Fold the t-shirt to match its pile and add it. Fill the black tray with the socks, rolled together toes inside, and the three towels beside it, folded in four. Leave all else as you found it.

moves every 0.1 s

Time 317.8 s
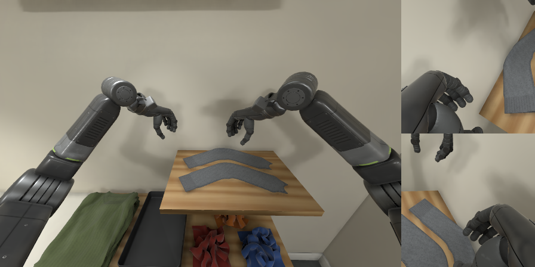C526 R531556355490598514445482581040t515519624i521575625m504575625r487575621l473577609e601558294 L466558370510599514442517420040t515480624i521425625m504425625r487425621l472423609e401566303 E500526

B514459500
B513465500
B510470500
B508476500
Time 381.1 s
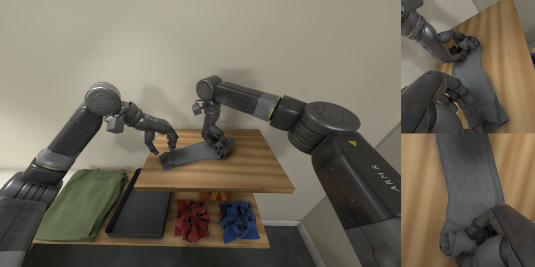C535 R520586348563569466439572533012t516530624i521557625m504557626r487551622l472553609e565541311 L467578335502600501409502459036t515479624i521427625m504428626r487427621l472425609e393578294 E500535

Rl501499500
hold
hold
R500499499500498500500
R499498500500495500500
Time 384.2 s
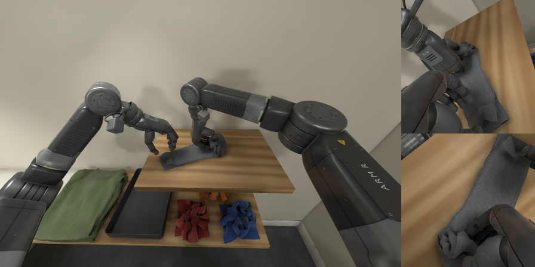C535 R512586351570570514431572487012t516530624i521557625m504557626r487551622l473552609e559541312 L467578336502600501409502459036t515479624i521427625m504428626r487427621l472425609e394578294 E500535

R500496499499500506500
R499494500498500512500t499498500i500505501m500505500r499506501l498507501
R499495499497500515500t499490500i500515501m500513500r499518501l498515502
R498497498497500515500t499485500i500518500m500518499r500522500l499525500
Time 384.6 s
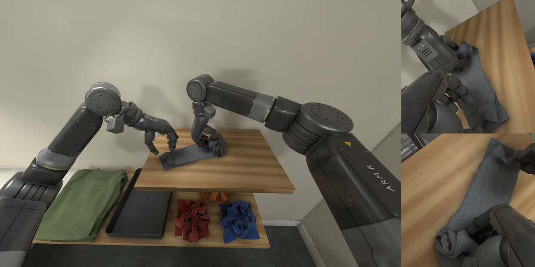C535 R511585351563577512424564485015t516529624i521559626m504559626r487554623l472556610e564543311 L467578336502600501409502459036t515479624i521427625m504428626r487427621l472425609e394578294 E500535

R496497498497500515500i500517499r501523499l501521499
R495497497497500514500m500511500r501513499
R495498497497500514500l501506499
R495498497497500514500e513508499
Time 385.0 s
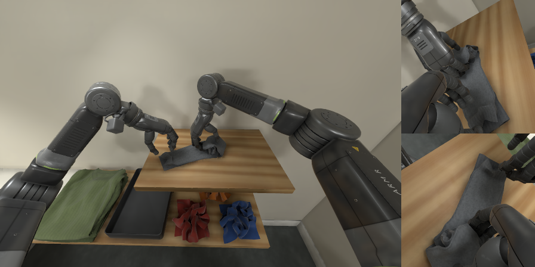C535 R508585350544589509412545483048t515515624i521579625m503578625r488579622l472580609e569546311 L467578336502600501409502459036t515479624i521427625m504428626r487427621l472425609e393578294 E500535

R494498497497500514500e512508499
R493497496497500514500
R493498496497500515500
R493498497497500515500
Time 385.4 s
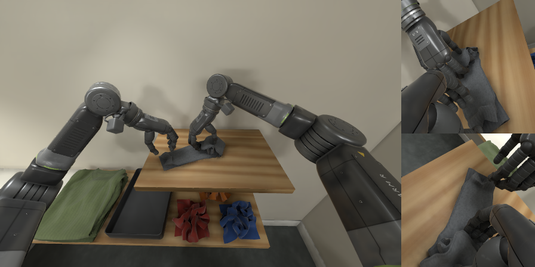C535 R504585349526597505405526481049t515515624i521579625m503579626r488579622l472581609e574550311 L467578336502600501409502459036t515479624i521427625m504428626r487427621l472425609e393578294 E500535

R493497497497500515500
R493497496497500515500
R496497497498500510500
R499498498
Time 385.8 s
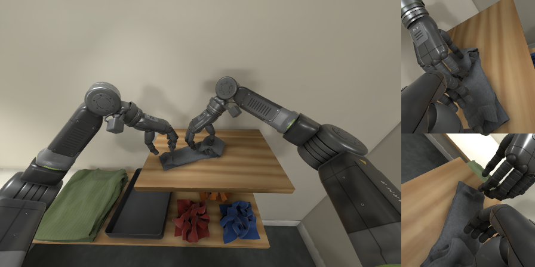C535 R500584348507600501402507481050t515515624i521579625m503579626r488579622l472581609e578556310 L467578336502600501409502459036t515479624i521427625m504428626r487427621l472425609e393578294 E500535

R500499499500500501500
hold
hold
hold
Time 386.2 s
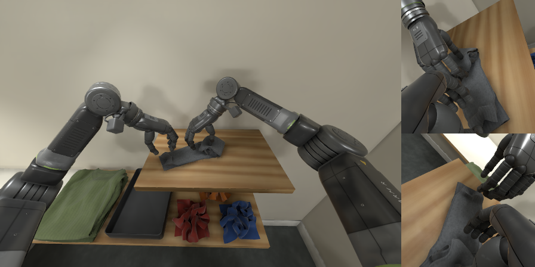C535 R500584348506600501402506481050t515515624i521579625m503579626r488579622l472581609e578556310 L467578336502600501409502459036t515479624i521427625m504428626r487427621l472425609e393578294 E500535

R502496498t500498500i500502500m501502500r500502500l500502500
R502492498500500501500t500492500i500507500m501507500r500508500l500508500
R502488499500500502500t500490500i500510500m500510500r500510500l501508500
R503486499500500503500
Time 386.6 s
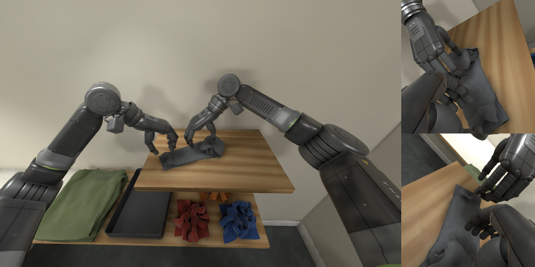C535 R500581348505600501402505481065t514507624i521587625m504587626r487587622l472589609e578555310 L467578336502600501409502459036t515479624i521427625m504428626r487427621l472425609e393578294 E500535

R505486500500501503500l500503499
R507487500499502504500
R509488501499503505500
R511489502499503505500
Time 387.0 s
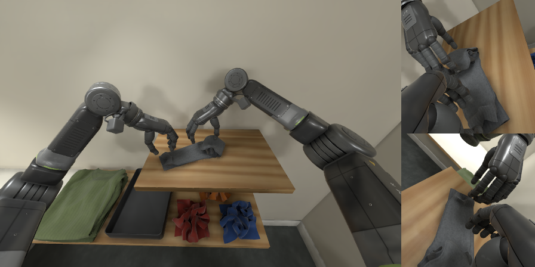C535 R503576349499600500401499483070t514505624i521589625m504589626r487589622l473589609e580555309 L467578336502600501409502459036t515479624i521427625m504428626r487427621l472425609e393578294 E500535

R511491502499503505500
R511493502499503504500e509499497
R509495502500502503500e508499497
R507496501500501502500e505499498
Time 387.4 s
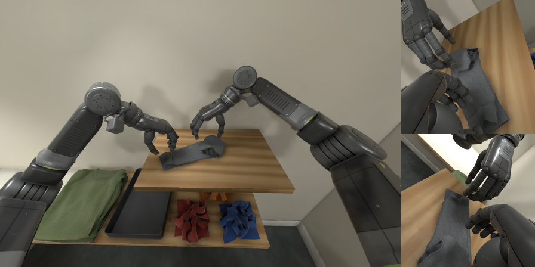C535 R506574350494600500401494487070t514504624i521589625m504589626r487589622l473589609e584555307 L467578336502600501409502459036t515479624i521427625m504428626r487427621l472425609e393578294 E500535

hold
hold
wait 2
R501499499
R504497499500501500500 L502497499t500506500i500495500m500494500r500494500l500495500
